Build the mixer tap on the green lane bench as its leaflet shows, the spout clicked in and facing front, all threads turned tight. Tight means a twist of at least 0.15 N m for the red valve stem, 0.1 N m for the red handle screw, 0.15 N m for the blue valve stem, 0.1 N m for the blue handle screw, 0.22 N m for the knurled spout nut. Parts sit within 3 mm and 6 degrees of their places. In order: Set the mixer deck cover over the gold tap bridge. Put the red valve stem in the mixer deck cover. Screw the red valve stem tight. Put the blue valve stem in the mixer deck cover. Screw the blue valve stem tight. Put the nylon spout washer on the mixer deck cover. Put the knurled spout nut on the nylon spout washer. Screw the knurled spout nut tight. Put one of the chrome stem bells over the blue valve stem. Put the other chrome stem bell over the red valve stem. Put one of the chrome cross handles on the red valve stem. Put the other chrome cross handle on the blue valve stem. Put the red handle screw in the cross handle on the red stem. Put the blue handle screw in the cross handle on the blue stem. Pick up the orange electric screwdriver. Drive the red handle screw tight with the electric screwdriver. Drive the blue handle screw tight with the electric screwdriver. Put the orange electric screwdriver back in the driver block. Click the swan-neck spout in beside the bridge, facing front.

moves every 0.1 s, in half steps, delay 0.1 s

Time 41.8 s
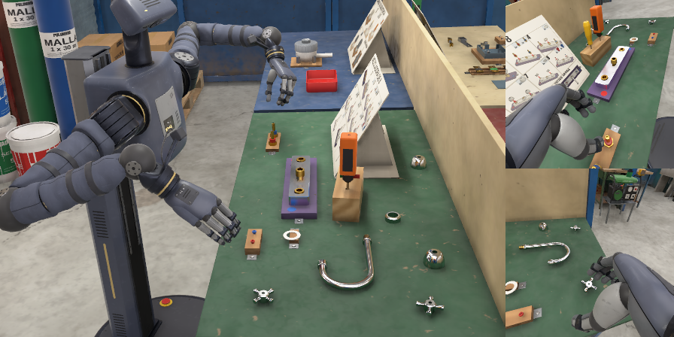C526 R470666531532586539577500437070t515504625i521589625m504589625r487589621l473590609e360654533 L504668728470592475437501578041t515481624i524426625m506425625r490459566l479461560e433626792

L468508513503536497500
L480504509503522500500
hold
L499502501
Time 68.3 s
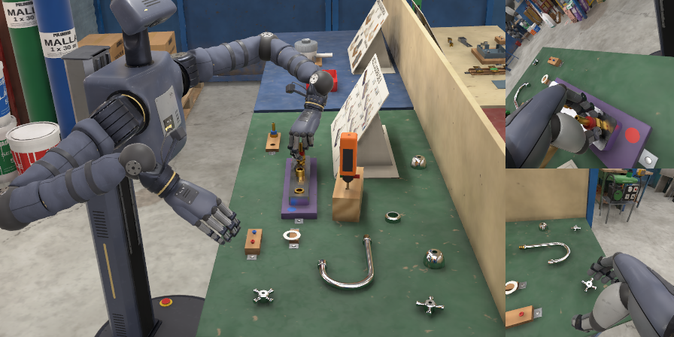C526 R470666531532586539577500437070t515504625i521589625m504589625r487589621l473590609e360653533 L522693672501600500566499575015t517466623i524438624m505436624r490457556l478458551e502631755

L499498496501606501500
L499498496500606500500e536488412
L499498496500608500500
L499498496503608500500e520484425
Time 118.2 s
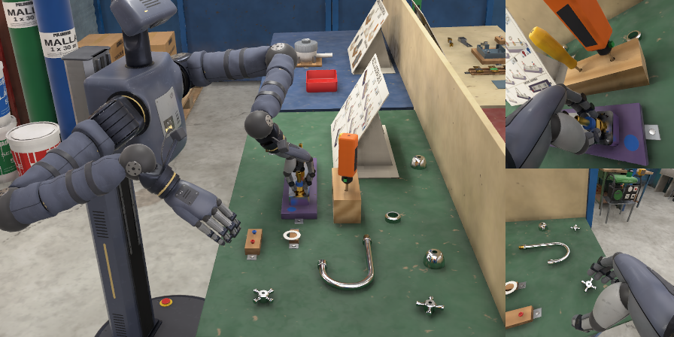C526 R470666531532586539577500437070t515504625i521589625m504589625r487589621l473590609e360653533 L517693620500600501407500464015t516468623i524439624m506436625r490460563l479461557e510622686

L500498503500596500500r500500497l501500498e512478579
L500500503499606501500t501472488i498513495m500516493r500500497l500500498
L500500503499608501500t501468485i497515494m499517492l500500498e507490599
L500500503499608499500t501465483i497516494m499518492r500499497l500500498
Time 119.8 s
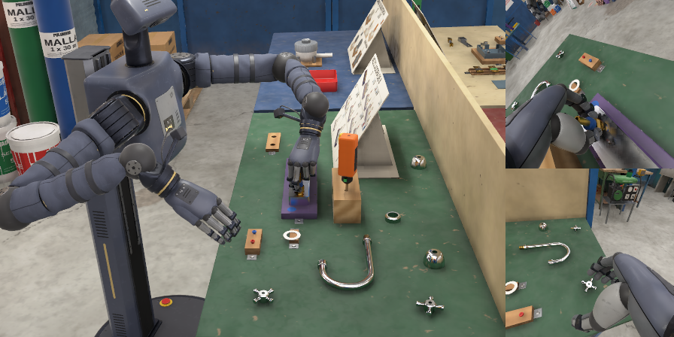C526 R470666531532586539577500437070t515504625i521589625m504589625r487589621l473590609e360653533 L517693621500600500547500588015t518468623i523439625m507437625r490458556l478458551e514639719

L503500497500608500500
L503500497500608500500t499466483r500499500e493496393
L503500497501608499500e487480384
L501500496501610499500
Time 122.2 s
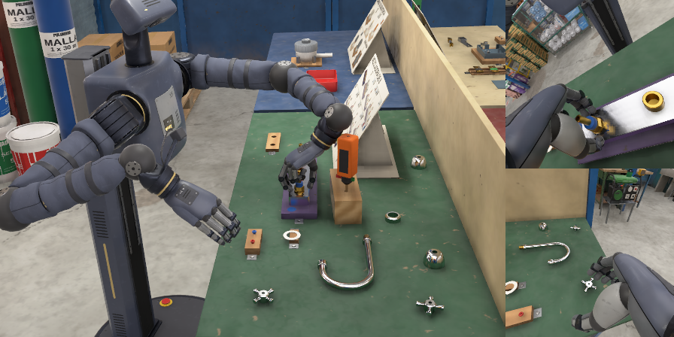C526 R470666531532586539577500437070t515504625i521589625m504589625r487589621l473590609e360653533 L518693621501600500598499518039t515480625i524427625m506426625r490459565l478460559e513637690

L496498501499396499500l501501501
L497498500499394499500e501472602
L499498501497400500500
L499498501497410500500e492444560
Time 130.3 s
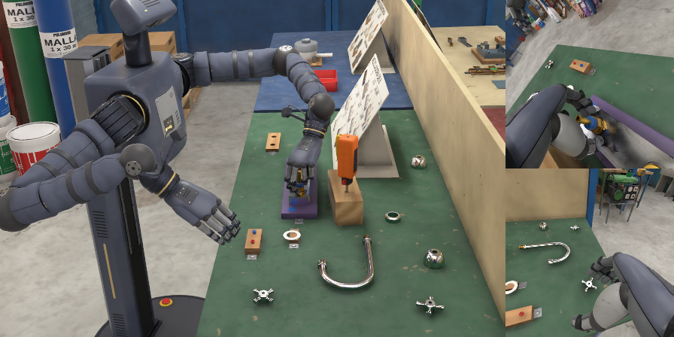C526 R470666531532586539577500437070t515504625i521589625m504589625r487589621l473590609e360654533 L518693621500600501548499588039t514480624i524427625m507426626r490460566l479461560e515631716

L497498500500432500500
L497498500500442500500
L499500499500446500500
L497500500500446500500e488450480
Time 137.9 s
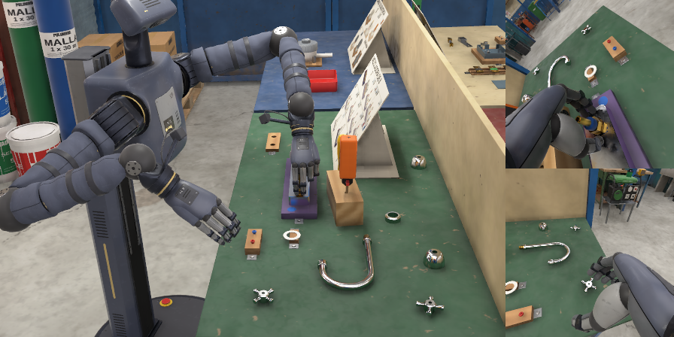C526 R470666531532586539577500437070t515504625i521589625m504589625r487589621l473590609e360654533 L518693621501600500497500600038t514480625i524427625m506427626r490460566l479461559e512616719

L497500500501442501500e504514501
L500502500500432500500e513552507
L504498499499424499500e514562494
L504498499497440497500
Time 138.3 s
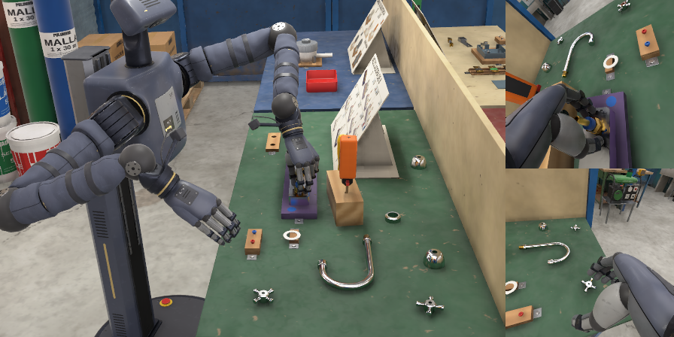C526 R470666531532586539577500437070t515504625i521589625m504589625r487589621l473590609e360654533 L517693621500600501455499589038t514480625i524427625m506427626r490460566l479461559e513617718

L501498499499472499500
hold
hold
hold
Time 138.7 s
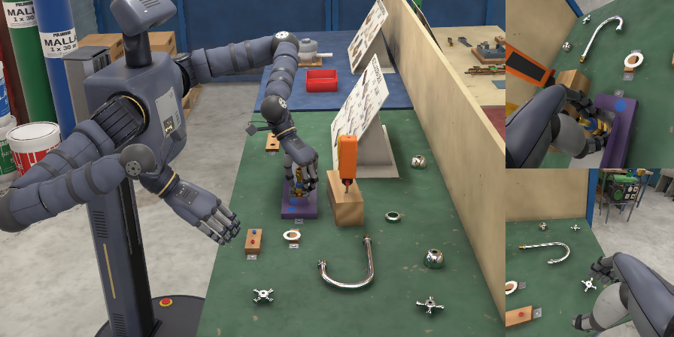C526 R470666531532586539577500437070t515504625i521589625m504589625r487589621l473590609e360654533 L517693621500600500433500574038t514480625i524427625m506427626r490460566l479461559e514622716

hold
L500500500500488500500t501495500i500504500m500504500
L500500500500478500500t501490498i500504499m500505498r500500499
L499500499500474500500t500496500i500503500m500504500r500501500
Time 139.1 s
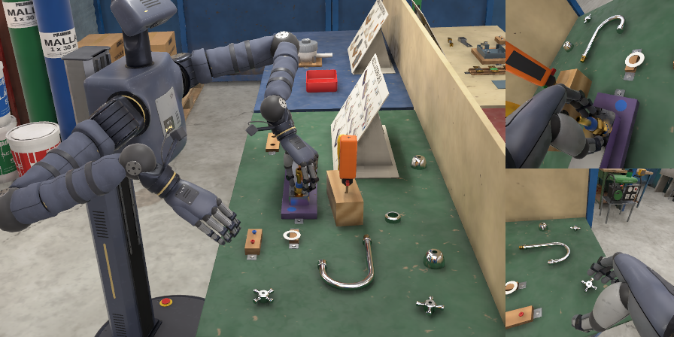C526 R470666531532586539577500437070t515504625i521589625m504589625r487589621l473590609e360654533 L518693621500600500431500572037t515479625i524428625m506428626r490460566l479461559e514622716

L500500500500476500500t501492498i500504499m500504498r500500499l500500499
L500500500500486500500t501482495i499509498m500509497r500500497l501499498
Lt500497500i500504500m500504500r500500501l501500500
Lt500504501m500497502r500500501l500500501
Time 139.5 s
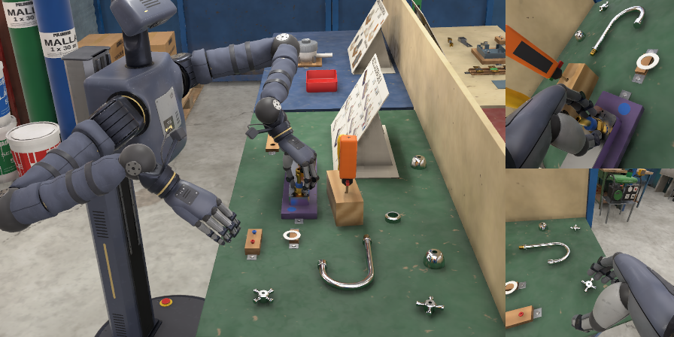C526 R470666531532586539577500437070t515504625i521589625m504589625r487589621l473590609e360654533 L517693621500600500420500560021t515470623i523434624m506434624r490460565l479461559e514622713

Lt501491498i500502500m500503500r500500501l500500501
L500500500500502500500t503474490i499510497m500511495r500500497l500500498
L500500500500506500500t504463483i498516494m500517492
L501500501500524500500r500500497l501500497
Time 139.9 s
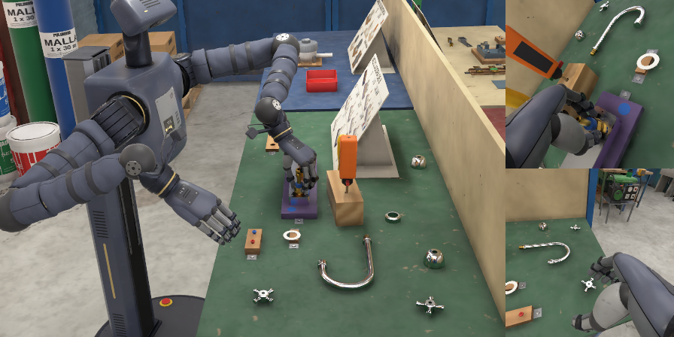C526 R470666531532586539577500437070t515504625i521589625m504589625r487589621l473590609e360654533 L517693621500600500421500561019t515469624i524436625m506435625r490460565l479461559e514622713

L503500500500546500500t504465484i497517494m499518493r500500497l501499497
L503500500500564500500
L501500501500576500500m499517493r500500497l500499498e495488534
L501500501500574500500t501466483r500500497l500500498e493474518
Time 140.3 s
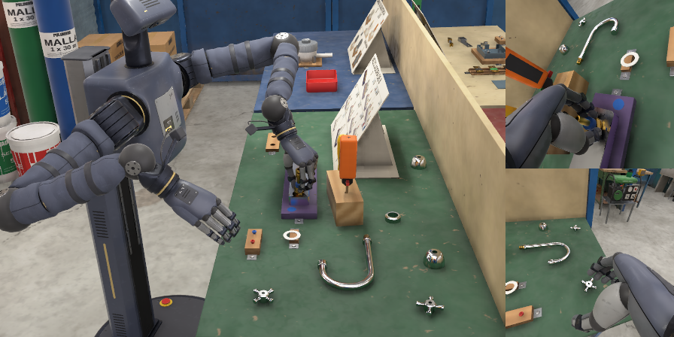C526 R470666531532586539577500437070t515504625i521589625m504589625r487589621l473590609e360654533 L517693621500600501442500582015t518467623i523438624m506437624r490460561l479460555e514623718

L503500500499566501500
L503500500499560501500t499466483r500499498l500499498
L503500500497558500500
L504500499499556499500
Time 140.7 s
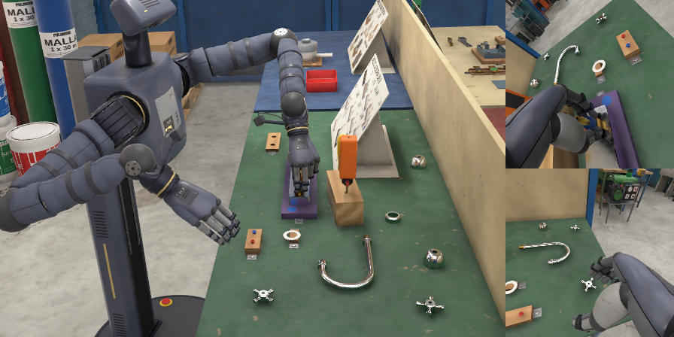C526 R469666531532586539577500437070t515504625i521589625m504589625r487589621l473590609e360654533 L517693621500600501488499599015t519467623i523438624m506437624r490460558l479460553e513621721

L504500499500556500500r499499499l500499499
L503500497499556501500
L503500497499556501500t498467483
L501500499499556501500r500499499e505528469
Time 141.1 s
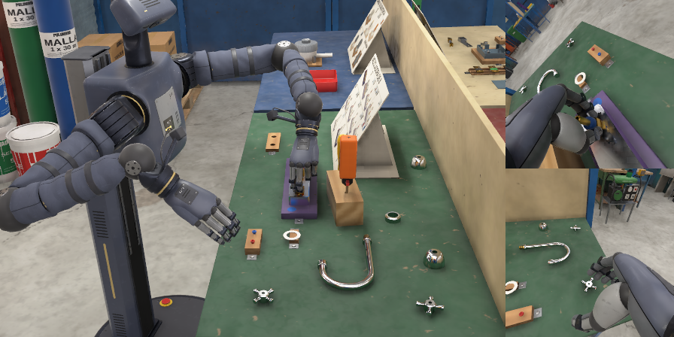C526 R470666531532586539577500437070t515504625i521589625m504589625r487589621l473590609e360654533 L517693621500600500529500596015t519467623i523438624m506437624r490459557l478458551e514632720

L501500499500556500500
L500498497500556500500t495467484r500498499
L500498497500556500500
L501498499500552500500t492468484
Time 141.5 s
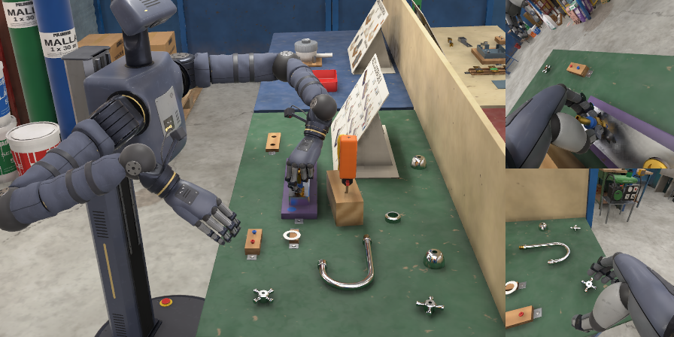C526 R470666531532586539577500437070t515504625i521589625m504589625r487589621l473590609e360654533 L518693621500600500564500577013t522466623i523437624m505438624r490458556l478458551e515637713

L499498499500532500500
Lt489469484
hold
hold
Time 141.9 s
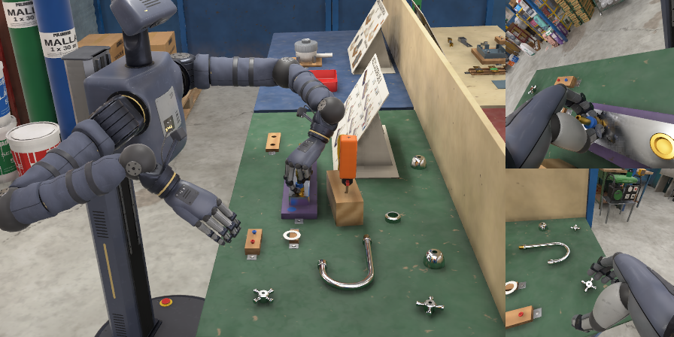C526 R470666531532586539577500437070t515504625i521589625m504589625r487589621l473590609e360654533 L518693621500600500580500560013t523465623i523437624m505438624r490457556l478458551e515639707

Lt487469484
Lt489470485m500514493
Lt495485495i500508498m501507497
L500498500500500500500t501500500i500499500m501500500
L500498497500498500500t500502500i500498500m501498500
L500500500t499502500i499497500m500497500
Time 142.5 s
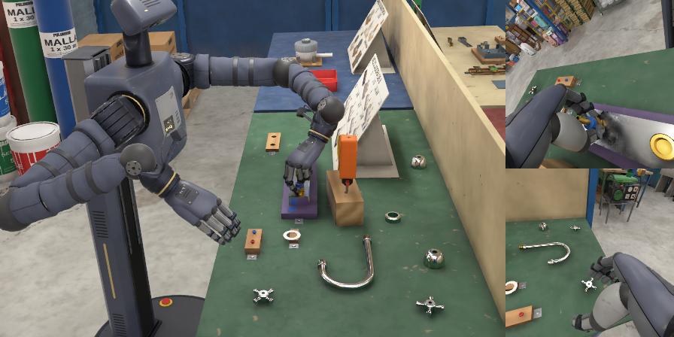C526 R470666531532586539577500437070t515504625i521589625m504589625r487589621l473590609e360654533 L518693621500600500580500560015t524467623i523436625m505437624r490457556l478458551e515639707

L500500500500498500500t499503500i500496500m499496500
L500500500500496500500t496510500i500491500m500491500r500502502l500501502
L500500500500496500500t493512501i501494501m501493501r500501503l501502503
L500500500500496500500t492510501m501495501r500502506l501502506
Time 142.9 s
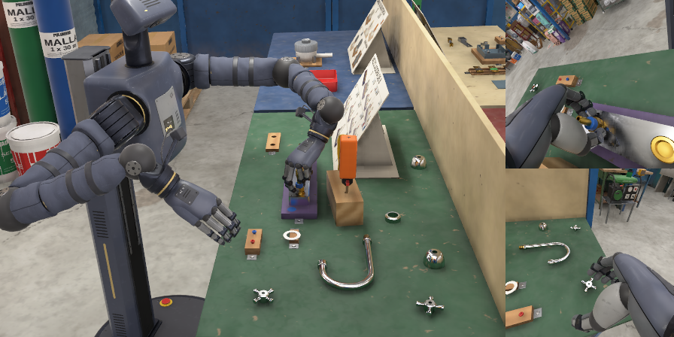C526 R470666531532586539577500437070t515504625i521589625m504589625r487589621l473590609e360654533 L518693621500600499578500562029t522474623i523429625m505431624r490458557l478459552e515639708

L499500501500492500500t495504501m501498501r500501504l500500504e501490504
L500500503500484500500i500499500l500500503
L501500501500484500500t499499500r500500502l500500502
L500500500m500499500
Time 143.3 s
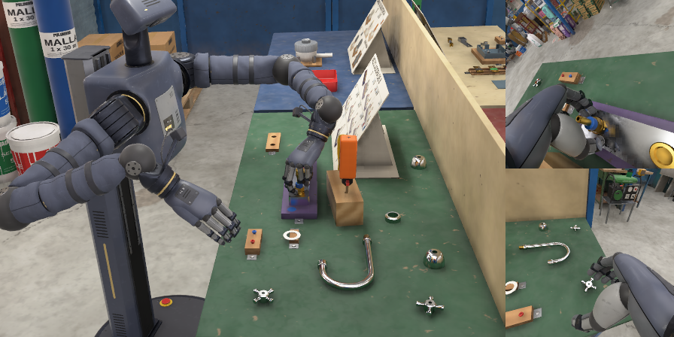C526 R470666531532586539577500437070t515504625i521589625m504589625r487589621l473590609e360653533 L518693621500600500573500569038t516480625i524427626m506427625r490459562l478460557e515638710

Lr500500502
Lr500500502l500500501
Lt499499500i500501500m500501500r500501503l501501502
L499500501500492500500t500498500l501501501
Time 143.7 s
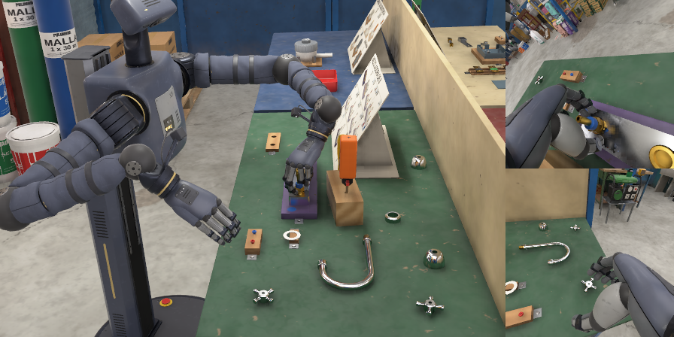C526 R470666531532586539577500437070t515504625i521589625m504589625r487589621l473590609e360653533 L518693621500600500572500570038t515480624i524426625m506427625r490459564l478460559e515638710

L499500501500480500500t501488498i500506499m500506498r500500499l501500499
L499500501500472500500t500496500i500504500m500504500r500500501l501500500
L500500500500470500500t500488498i500506499m500506499r500500499l500500499
L500500500500470500500t501479493i499511497m500511496r500500497l500500498
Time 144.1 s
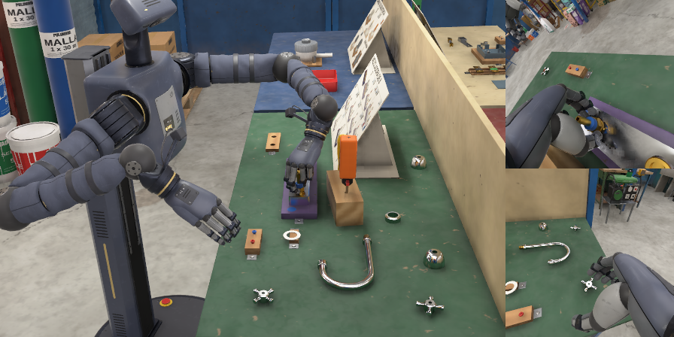C526 R470666531532586539577500437070t515504625i521589625m504589625r487589621l473590609e360653533 L518693621500600500560500580027t516473624i524431625m506431625r490460566l479461559e515637713

L500500500500470500500t499503500i500499500m500499500r500500501l500500501
Re501500499 L499498499500470500500t500507501r500500502l500500501e497478520
L499498499500470500500t500507502i500495501m500496502
L499500499500478500500t502487497i499506499m500506499r500500499l500500499
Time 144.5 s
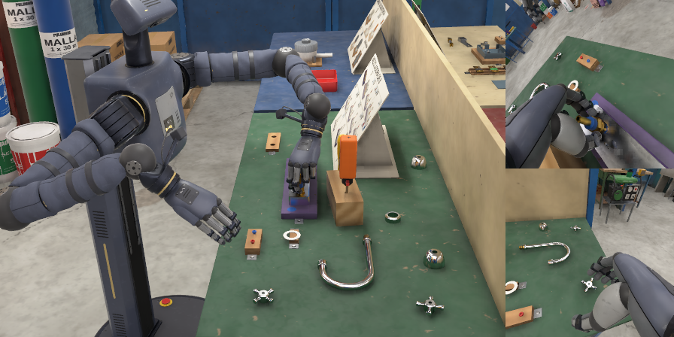C526 R470666531532586539577500437070t515504625i521589625m504589625r487589621l473590609e360653533 L518693621500600500541500591027t515474624i524432625m506432625r490460566l479461559e515634718

L499500501t503470490i498515496m500514495r500500497l501500497
Lt500497500i500502500m500503500r499500500l500500501
Lt500496499i500501500m500502500r500500501l500500501
L499498499500502500500t502482494i499508498m499509497r500499499l500499500
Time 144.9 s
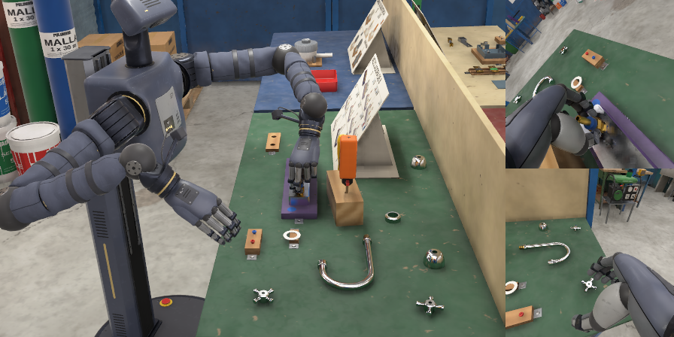C526 R470666531532586539577500437070t515504625i521589625m504589625r487589621l473590609e360653533 L518693621500600500534500594021t515470624i523434625m506435625r490460565l479461559e515632720

Lt504467486i498516495m499516493r500500497l501500497
L500500500500516500500t504464483i498517494m499517492r500500497l501500497
L500500500500538500500t504463483i498517494m500518492r500500497l501500498
L501500499500554500500i498518494r500500497l501499498
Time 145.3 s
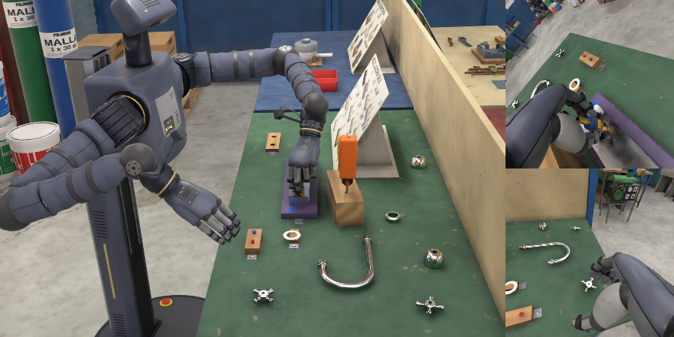C526 R470666531532586539577500437070t515504625i521589625m504589625r487589621l473590609e360653533 L518693621500600500543500590017t516468623i523436624m505436624r490460563l479461556e515633719

L500500497500562500500l500500498e502520452
Re503502500 L499500499500566500500r500500497l500500498
L497500500500568500500
L497500500500568500500t494466482r500499497l500499498e496504435
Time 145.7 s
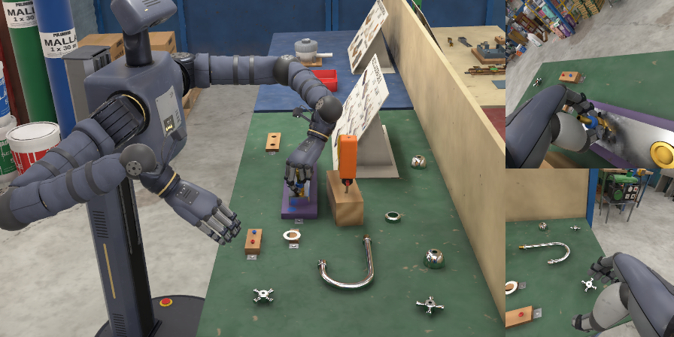C526 R470666531532586539577500437070t515504625i521589625m504589625r487589621l473590609e360653533 L518693621500600499578500563014t524466623i523437625m507438624r490460559l479460554e515638710

L497500503501566501500
L496498504503550500500t488467483i498518493m499514493l500499498
L496498504503524500500
L497498506t484468484r500499499l500499499
